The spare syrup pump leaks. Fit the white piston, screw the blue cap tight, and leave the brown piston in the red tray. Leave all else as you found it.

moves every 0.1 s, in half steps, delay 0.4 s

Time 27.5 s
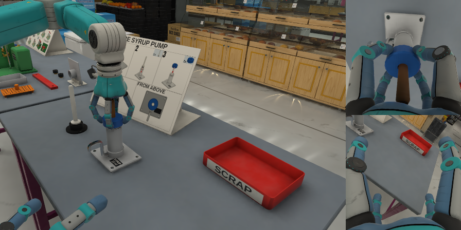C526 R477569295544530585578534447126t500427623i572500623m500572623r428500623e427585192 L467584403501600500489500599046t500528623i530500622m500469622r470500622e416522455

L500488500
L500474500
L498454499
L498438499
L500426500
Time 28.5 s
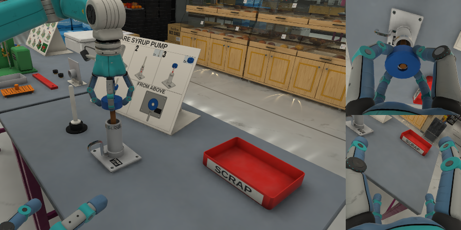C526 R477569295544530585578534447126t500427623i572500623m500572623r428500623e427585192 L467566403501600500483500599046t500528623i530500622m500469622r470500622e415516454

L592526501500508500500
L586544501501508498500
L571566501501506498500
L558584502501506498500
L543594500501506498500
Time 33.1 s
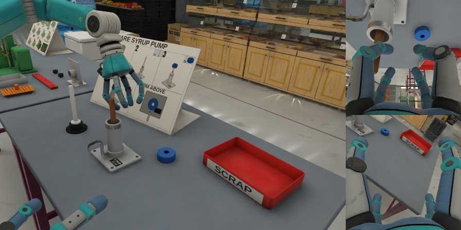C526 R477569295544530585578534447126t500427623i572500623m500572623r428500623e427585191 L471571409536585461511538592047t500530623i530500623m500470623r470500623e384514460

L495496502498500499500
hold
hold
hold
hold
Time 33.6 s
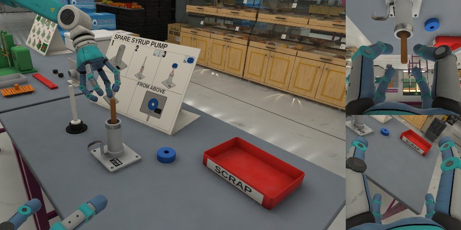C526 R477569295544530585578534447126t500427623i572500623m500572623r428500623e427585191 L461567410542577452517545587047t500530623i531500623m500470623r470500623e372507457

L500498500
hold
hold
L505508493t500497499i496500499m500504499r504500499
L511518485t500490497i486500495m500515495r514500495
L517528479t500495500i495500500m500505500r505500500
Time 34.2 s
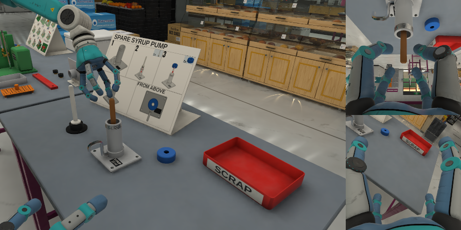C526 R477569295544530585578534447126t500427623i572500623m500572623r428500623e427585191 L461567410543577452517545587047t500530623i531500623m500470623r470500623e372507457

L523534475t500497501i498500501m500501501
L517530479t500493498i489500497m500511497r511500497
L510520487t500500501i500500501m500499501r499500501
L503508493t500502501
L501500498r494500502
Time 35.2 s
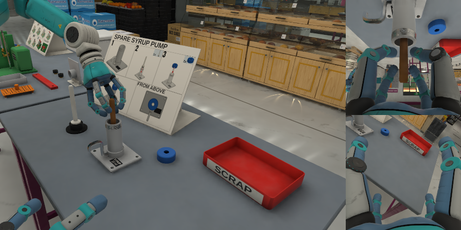C526 R477569295544530585578534447126t500427623i572500623m500572623r428500623e427585191 L466576404543577452517546587033t500524623i523500623m500477623r477500623e382513460

Lt500495500i495500500m500505500r504500500
Lt500495500i495500500m500505500r504500500
Lt500495500i495500500m500505500r505500500
Lt500495500i495500500m500505500r505500500
Lt500500499i499500500m500501500r505500500
Lt500493496i490500495m500511494r509500495
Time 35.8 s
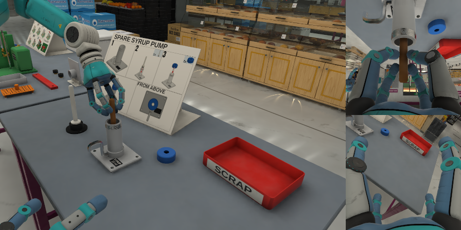C526 R477569295544530585578534447126t500427623i572500623m500572623r428500623e427585191 L466576404543577452517545587018t500515623i516500623m500484623r483500623e382513460

Lt500480487i472500480m500529479r527500481
Lt500470477i461500463m500540462r538500464
Lt500469474i458500457m500542457r540500459
hold
Lt500471475i458500456
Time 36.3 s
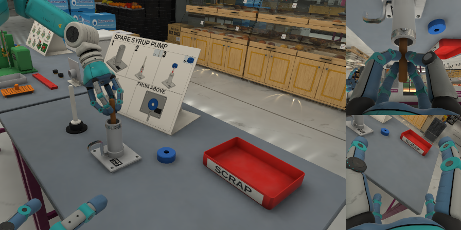C526 R477569295544530585578534447126t500427623i572500623m500572623r428500623e427585191 L466576404543577452517545587012t500512623i513500623m500487623r487500623e381513460

hold
Lt500471476i459500457
L503494497
L503486497
L503472499
L503452499
L503434499
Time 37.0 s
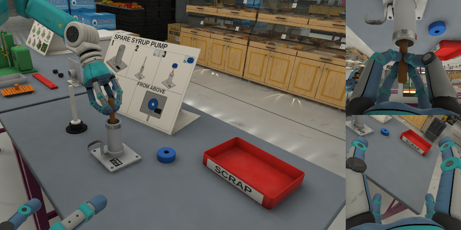C526 R477569295544530585578534447126t500427623i572500623m500572623r428500623e427585191 L466576404541577452516545588009t500510621i513500623m500488623r489500622e382513460

L505420498i458500456
L507412499500504494500
L519420497505512487500
L535436495514524477500
L557460493523540464500
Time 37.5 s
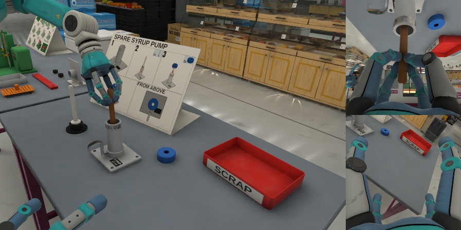C526 R477569295544530585578534447126t500427623i572500623m500572623r428500623e427585191 L466566404541578452516545588009t500510621i513500623m500488623r489500622e379510459

L570484492531552456500t500473478i462500460m501541457r538500461
L581496492539560451500e574530504
L586502492545562447500e576530499
L586506490545564447500e576534494
L586506490547564448500e573536491
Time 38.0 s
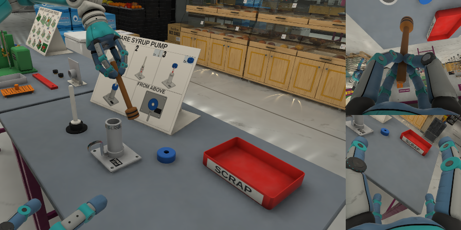C526 R477569295544530585578534447126t500427623i572500623m500572623r428500623e427585191 L475550403545576453544528586007t500509621i510500621m500488623r489500621e388514460

L586508492549562449500e571534486
L586514492551562450500e569530481
L586524492554560449500e567538478
L586534492554560449500e565542475
L586544492555560449500i462499460m501541456r538499461
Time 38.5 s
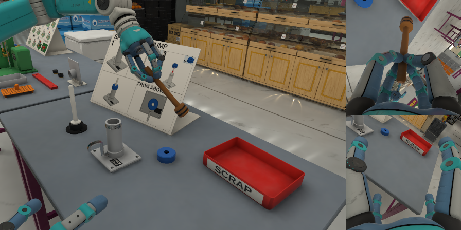C526 R477569295544530584578534447126t500427623i572500623m500572623r428500623e427585191 L499552400553572455583466543007t500509621i510500621m500488623r489500621e409523458

L584552491557558452500
L586554492558556453500
L586556492559556451500
L581560492558554453500
L577564493557550456500
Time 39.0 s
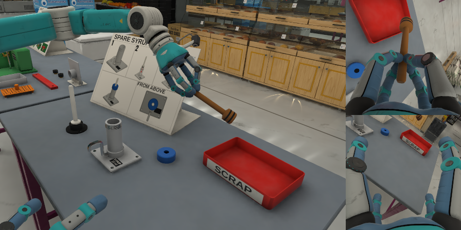C526 R477569295544530584578534447126t500427623i572500623m500572623r428500623e426584191 L523561398560567457560426470007t500509621i510500621m500488623r489500621e427534450

L565560494549542464500t500474479i462499460m501541456r538499461
L552556495540534471500i462499460m501541456r538499461
L536540497528522479500i462499460m501541456r538499461
L520524498519514486500i462499460m501541456r538499461
L509508499i462499460m501541456r538499461
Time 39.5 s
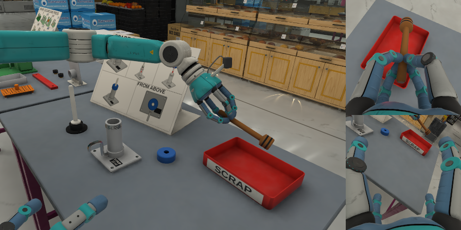C526 R477569295544530584578534447126t500427623i572500623m500572623r428500623e427584191 L546578395567562460501445416007t500509621i510500621m500488622r489500621e442547436

Li462499460m501541456r538499461
Li462499460r538498461
Li462498460r538498461
Li462498460r538498461
Li462498460m501541455r538498461
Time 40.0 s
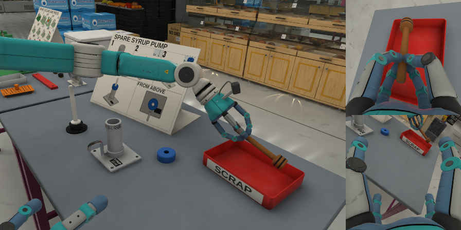C526 R477569295544530585578534447126t500427623i572500623m500572623r428500623e427584191 L554587395569561461481463409007t500509621i510500621m500488622r489500621e446551430

L497496501i462498460m501541455r538498461
Lt500474480i462498460m501541455r538498461
L497496501i462498460m501541455r538498461
Li462498460m501541455r538498461
Li462498460m501541455r538498461
Li462498460m501541455r538498461
L497500501498500499500i462498460m501541455r538498461
L495510502496496500500i462498460r538498461
L492524503492494503500i462498460r538498461
L492538503491492505500i462498459m501541454r538498460
L493542501491494505500i462498460m501542454r538498461
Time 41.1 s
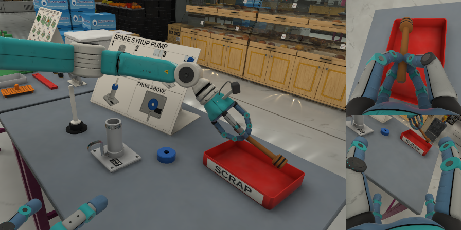C526 R477569295544530585578534447126t500427623i572500623m500572623r428500623e427584191 L554586395570560461481463409007t500509621i510500622m500488622r489500621e445551430

L495540502494496504500i462498460m501542454r538498461
L497528501i462498460m501541454r538498461
L498516499i462498460m501542454r538498461
L498506499t500486491i476498483m501527481r524498483
Lt500501500i499500500m500501500r501500500
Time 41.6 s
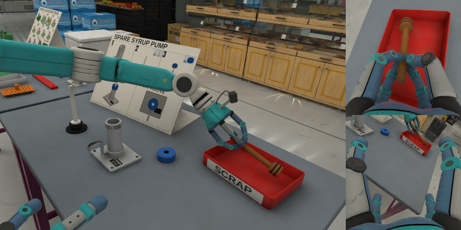C526 R477569295544530585578534447126t500427623i572500623m500572623r428500623e427584191 L552596396569560461488456411007t500509621i510500622m500488622r489500621e444556429

Lt500501500i501500500m500499500r499500500
Lt500502500i502500500m500498500r498500500
Lt500503499i503500499m500498499r498500499
Lt500508500i508500500m500493499r493500500
Lt500509501i509500500m500492499r490500500
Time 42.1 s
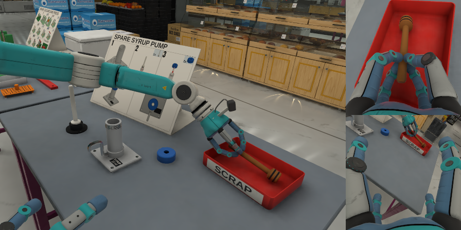C526 R477569295544530585578534447126t500427623i572500623m500572623r428500623e427584191 L552600396569560461488455411011t500511622i511500622m500486623r488500622e444558429

Li507500501m500494500r493500501
Lt500504501i504500501
hold
hold
hold
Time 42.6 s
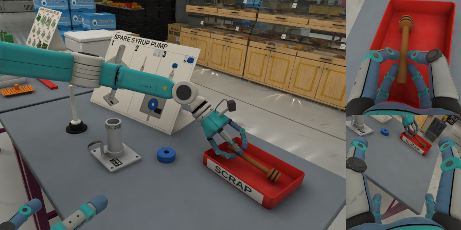C526 R477569295544530585578534447126t500427623i572500623m500572623r428500623e427584191 L552600396569560461488456411027t500520622i519500622m500479622r480500622e444558429

Li501500500
L497492503
L492482503
L484468507
L476452512497498501500
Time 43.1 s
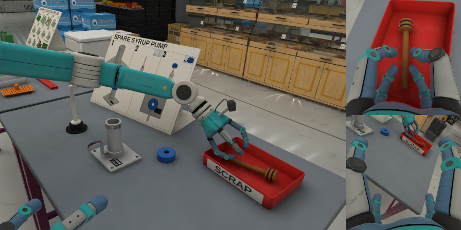C526 R477569295544530585578534447126t500427623i572500623m500572623r428500623e427584191 L552600396569560461488456411031t500522623i522500623m500478623r478500623e444558429

L460440518495494507500t500506500i505500500m500495500r494500500
L443438522492488514500
L427442526488482523500
L414450531483476530500r498500500
L406452535483472532500
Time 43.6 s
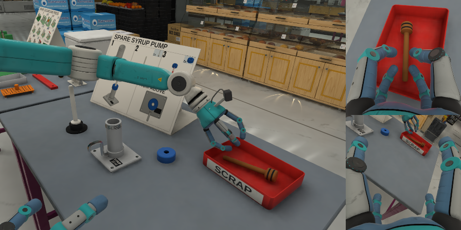C526 R477569295544530585578534447126t500427623i572500623m500572623r428500623e427584191 L547590399569561461491454412033t500524623i523500623m500477623r477500623e440552437

L402456533484470534500
L403456531484468534500
L402456533484466534500
L401460535486466533500
L399466534488464534500
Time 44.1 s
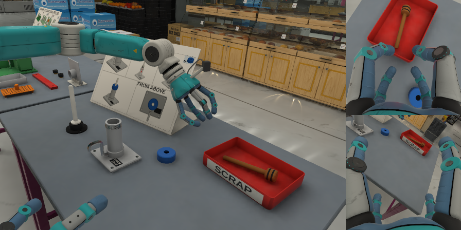C526 R477569295544530585578534447126t500427623i572500623m500572623r428500623e427584191 L523578407559574467525445420042t500528623i527500623m500473623r472500623e424538452

L398470533489462532500
L397476535491460533500
L397480535492458531500
L397480535494458530500
L397480535494458530500
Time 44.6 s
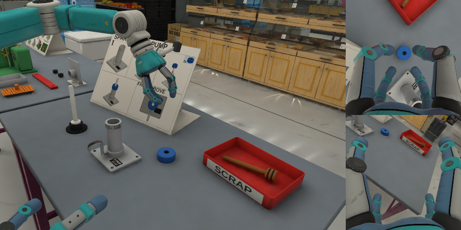C526 R477569295544530585578534447126t500427623i572500623m500572623r428500623e427584191 L496569417544586475565450443042t500528623i527500623m500473623r472500623e405524459

L397480535497456529500
L397486535499456528500
L397492535500456526500
L396498537502454527500e425468478
L396502537505454526500e428474475
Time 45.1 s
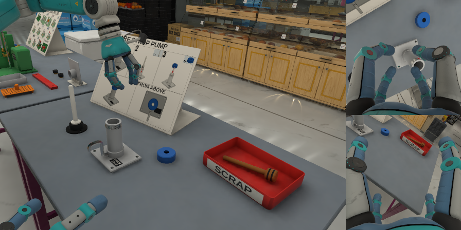C526 R477569295544530585578534447126t500427623i572500623m500572623r428500623e427584191 L467565428527595485593470478042t500528623i527500623m500473623r472500623e384512460

L404506534506458522500
L412506531507462520500
L429506525506468518500
L452504517504478510500
L475500509502488505500
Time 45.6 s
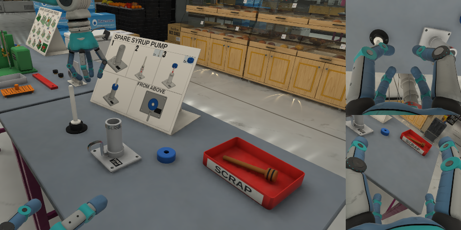C526 R477569295544530585578534447126t500427623i572500623m500572623r428500623e427585191 L439565438509600496598492519042t500528623i527500623m500473623r472500623e364503453

hold
L497498501
hold
hold
hold
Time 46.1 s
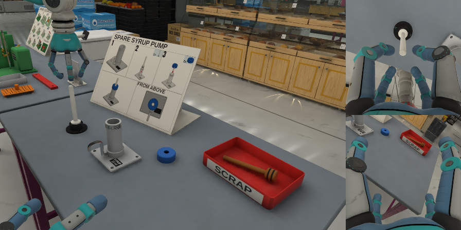C526 R477569295544530585578534447126t500427623i572500623m500572623r428500623e427585191 L427566442500600500593500537042t500528623i527500623m500473623r472500623e356499449

hold
L500500500
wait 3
L499504497
L500514496
L497530497t500496499i494500499m500505499r506500499
L497542497t500497500i497500500m500502500r503500500
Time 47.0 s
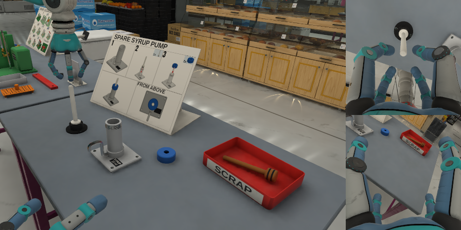C526 R477569295544530585578534447126t500427623i572500623m500572623r428500623e427585191 L427567442500600500593500537042t500528623i527500623m500473623r472500623e356499449

L499552497t500496500i496500500m500504500r504500500
L498556499t500497501i497500501m500503501r504500501
L498550499t500499500i498500500m500501500r502500500
L498536499t500489496i483500493m500516494r516500493
L498522499t500498500i499500500m500502500r501500500
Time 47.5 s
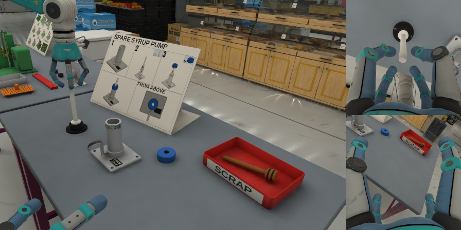C526 R477569295544530585578534447126t500427623i572500623m500572623r428500623e427585191 L427576441500600500593500537036t500525623i524500623m500475623r476500623e359500450

L500510500t500494498i491500497m500509497r509500497
Lt500504502i507500503m500494503r494500503
Lm500495502
Lt500499501i500500502m500499502r499500502
Lt500496501m500503501r503500501
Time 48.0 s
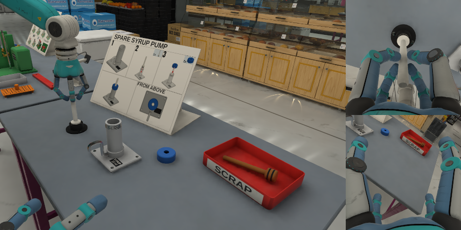C526 R477569295544530585578534447126t500427623i572500623m500572623r428500623e427585191 L427586441500600500593500537021t500518622i516500621m500484621r484500621e362501452

Lm500504500
Lt500495500i495500500m500505500r505500500
Lt500494500i495500500m500505500r505500500
Lt500494500i495500500m500505500r505500500
Lt500495500i495500500m500505500r506500500
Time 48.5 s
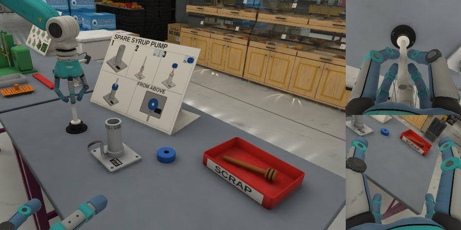C526 R477569295544530585578534447126t500427623i572500623m500572623r428500623e427585191 L427586441500600500593500537020t500517623i516500623m500483623r484500623e362501452

Lt500494496i491500495m500509495r509500495
Lt500481487i473500480m500527480r527500480
Lt500471476i461500462m500539462r538500462
Lt500470473i460500457m500541457r540500457
hold
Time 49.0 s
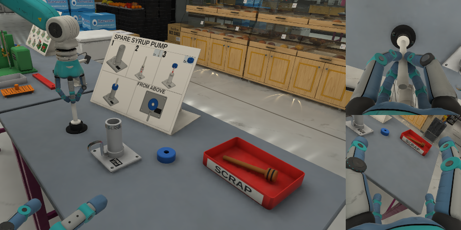C526 R477569295544530585578534447126t500427623i572500623m500572623r428500623e427585191 L427586441500600500593500537010t500511624i512500624m500487624r488500624e362501452

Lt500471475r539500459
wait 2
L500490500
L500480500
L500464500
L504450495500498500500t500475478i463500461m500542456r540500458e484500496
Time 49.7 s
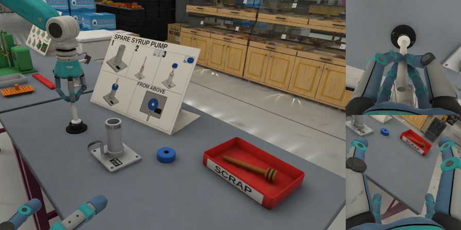C526 R477569295544530585578534447126t500427623i572500623m500572623r428500623e427585191 L427586441500600500593500537007t500509622i510500622m500488622r490500622e362501452

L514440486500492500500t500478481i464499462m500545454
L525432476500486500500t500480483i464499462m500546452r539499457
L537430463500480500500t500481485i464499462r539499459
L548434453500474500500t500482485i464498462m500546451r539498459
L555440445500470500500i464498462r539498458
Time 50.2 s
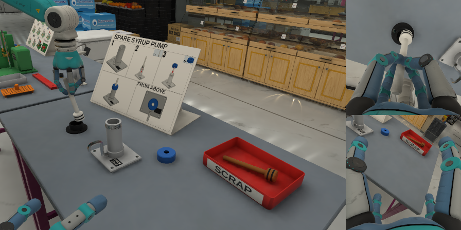C526 R477569295544530585578534447126t500427623i572500623m500572623r428500623e427585191 L428576440500600500592500539006t500502618i507500621m500483625r491500622e360501451

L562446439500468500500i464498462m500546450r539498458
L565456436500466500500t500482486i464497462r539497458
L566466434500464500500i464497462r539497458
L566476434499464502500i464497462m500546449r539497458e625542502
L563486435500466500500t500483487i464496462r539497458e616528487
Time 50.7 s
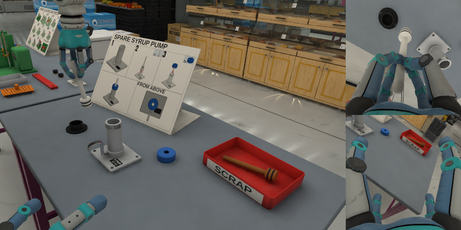C526 R477569295544530584578534447126t500427623i572500623m500572623r428500623e427585191 L442559427500600500580500560006t500503618i507500621m500483625r491500622e376508458

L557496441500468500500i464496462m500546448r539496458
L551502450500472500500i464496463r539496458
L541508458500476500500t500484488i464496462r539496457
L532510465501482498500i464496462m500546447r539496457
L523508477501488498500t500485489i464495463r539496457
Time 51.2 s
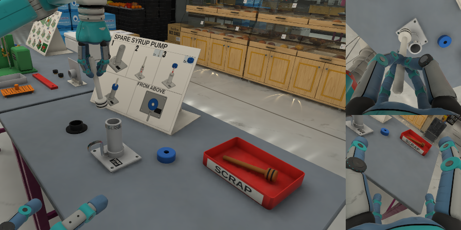C526 R477569295544530584578534447126t500427623i572500623m500572623r428500623e427585191 L459554409500600500556500583006t500503618i507500621m500483625r491500622e408518457

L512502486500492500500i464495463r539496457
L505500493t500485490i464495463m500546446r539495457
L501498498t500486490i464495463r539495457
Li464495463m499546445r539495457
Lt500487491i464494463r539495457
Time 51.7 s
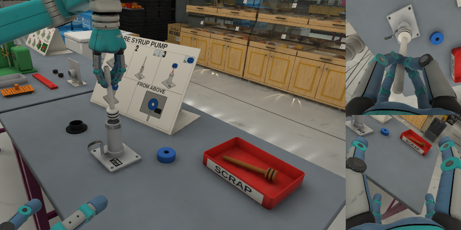C526 R477569295544530585578534447126t500427623i572500623m500572623r428500623e427585191 L467556401500600500543500590006t500503619i507500621m500484625r491500622e420521453

L498498499498500499500i464494463r539495456
L498498504494500500500i465494463m499546444r539495456
L498498510489500500500t500488492i465494464r539495457
L498500514487500501500i465494464r539494457
L499502513487500501500t500489493i465493464r539494457
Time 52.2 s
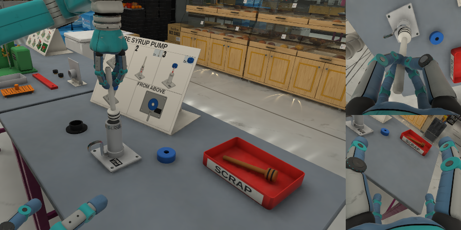C526 R477569295544530585578534447126t500427623i572500623m500572623r428500623e427585191 L468556401500600500543500590006t500503619i507500621m500484625r491500622e420521453

L499500513487500501500i465493464m499546443r539494456
L498502510487500501500i465493464r539494456
L498504510487500501500t499490493i465493464r539494456
L499504508489500500500t499490494i465493464r539494456
L498506506i465492465r539494456
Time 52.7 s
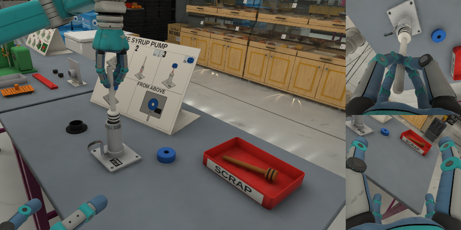C526 R477569295544530585578534447126t500427623i572500623m500572623r428500623e427585191 L468557404499599488543511590006t500503619i507500621m500484625r491500622e415522455

L497508501t499491495i465492465r539493456
L498508499i465492465r539493456
L500506500i465492465r539493456
L500506500i465492465r539493456
L498504499i465492465r539493456
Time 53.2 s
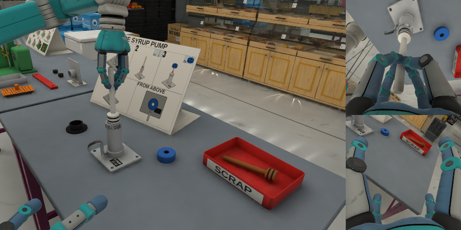C526 R477569295544530585578534447126t500427623i572500623m500572623r428500623e427585191 L467559405499598481543518589006t500504619i507500621m500484625r491500622e411523457

Li465492465r539493456
Li465492465r539493456
Lt499490494i465492465r539493455
Lt499490494i465492465r539493455
L500500500i465492465r539493455
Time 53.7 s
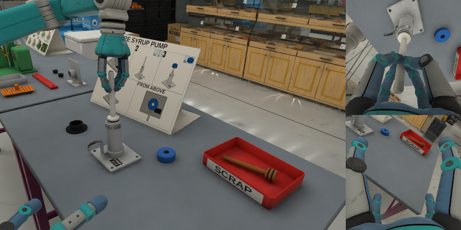C526 R477569295544530585578534447126t500427623i572500623m500572623r428500623e427585191 L468561405499598481543518589006t500504619i507500621m500484625r491500622e411523457

L500504500i465492465r539493455
L498514499i465492465r539493455
L498526499i465492465r539493456
L498536499i465492465r539493456
L498546499i465492465r539493456
L498548499i465492465r539493456
L498544499i465492465r539493456
L498536499i465492465r539493456
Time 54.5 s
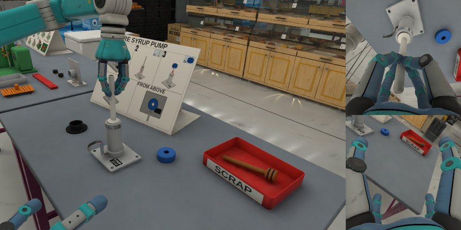C526 R477569295544530585578534447126t500427623i572500623m500572623r428500623e427585191 L468566405498598481543518589006t500504619i507500621m500484624r491500622e411525458

L500528500i465492465r539493456
L500516500i465492465r539493456
L498508499i465492465r539493456
L498502499t500494496i474495479m499537470r531496473
Lt500499500i495499498m500508497r506498497
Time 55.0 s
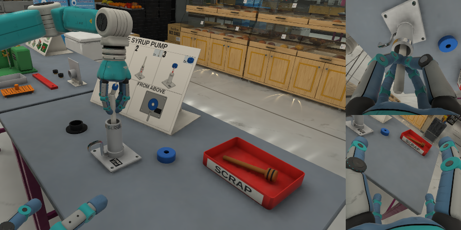C526 R477569295544530585578534447126t500427623i572500623m500572623r428500623e427585191 L468578405498598481543518589006t500504619i507500621m500484625r491500622e410530458

Lt500501500i501500500m500499500r499500500
Lt500503500i503500500m500499500r497500500
Lt500504500i503500500m500498499r496500500
Lt500507501i506500500m500496499r494500500
Lt500512502i510500501m500493498r489500500
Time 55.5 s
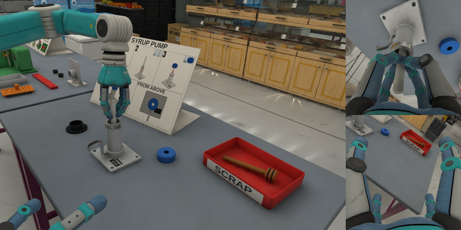C526 R477569295544530585578534447126t500427623i572500623m500572623r428500623e427585191 L468580405499598481543518589010t500505620i508500622m500481625r490500622e410530458

Lt500512503i510500502m500497499r491500501
Lt500509502i507500501r494500501
Li504500501m500501500
hold
Lt500501500
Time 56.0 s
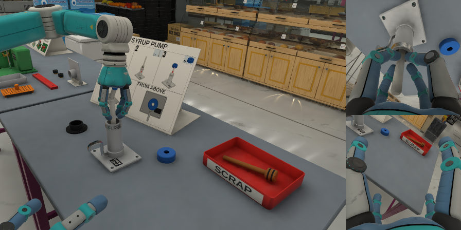C526 R477569295544530585578534447126t500427623i572500623m500572623r428500623e427585191 L468580405499598481543518589028t500517622i518500622m500476624r480500622e410530458

Li501500500
Lm500501500
hold
L498494499t500507500i507500500m500494500r493500500
L498484499504500500500t500515500i515500500m500485500r485500500
L498466499509500499500t500522500i522500500m500478500r478500500
L499444497513500499500t500519500i520500500m500481500r481500500
L503430497518498499500t500511500i513500500
L516428498520494499500m500494499r494500500
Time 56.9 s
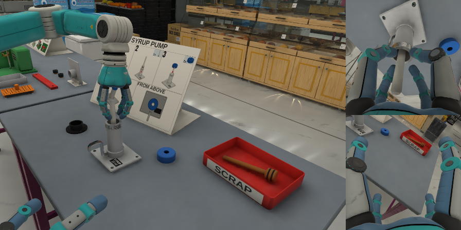C526 R477569295544530585578534447126t500427623i572500623m500572623r428500623e427585191 L468579405499598481543517589038t500526623i525500623m500474624r474500623e411530458

L536442497517488501500
L560468497511480500500
L581492499506474500500
L591516499502470501500
L590540498502466501500
